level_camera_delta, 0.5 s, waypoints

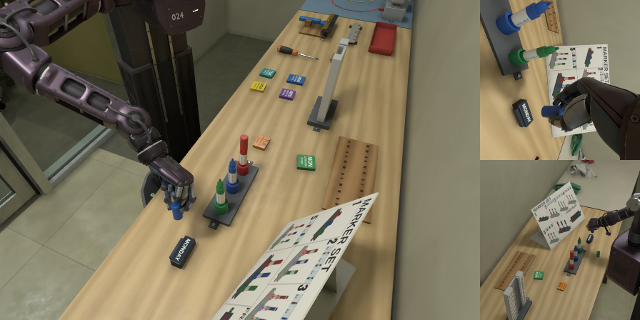R -128 555 381, -7 84 -54, 99 -1 -15, 15, tips 13 24 104, 20 51 105, 5 52 106, -8 34 49, -18 33 44. Base. Camera 695, 1 73 69, 100 -2 0

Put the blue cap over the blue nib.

R587437608508454504485t500513496i499496499m500493497r500501499l500501499 B500500500
